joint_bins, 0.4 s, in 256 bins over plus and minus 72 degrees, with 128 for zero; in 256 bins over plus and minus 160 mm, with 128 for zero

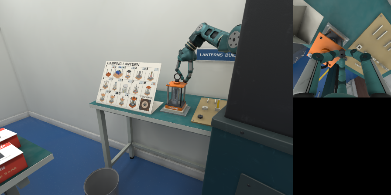R joints -55 30 76 33 -85 124, 314 446 183, 0 0 -100, 42 -91 1, 18, tips 0 -17 153, 16 9 154, -15 9 153. Torso joints 824. Base. Camera -408 41 370, 66 66 -35, 70 -72 -2

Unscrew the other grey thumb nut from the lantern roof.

121 121 137 94 149 186 30 128 128 128 127 128 127 128 128 127 128 128 128 128
